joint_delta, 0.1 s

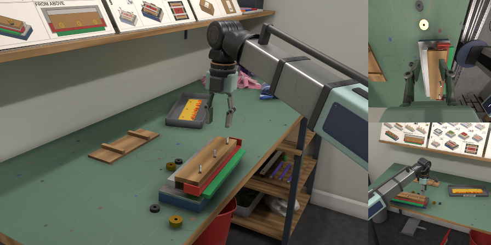R joints 27 104 99 99 0 -104 -121, 620 -286 120, 0 0 -100, -100 -8 0, 44. Torso joints 495. Base. Camera 235 565 469, 47 -81 -36, -86 -51 3

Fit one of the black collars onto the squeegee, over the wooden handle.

R540488521521500512461497 B500500500
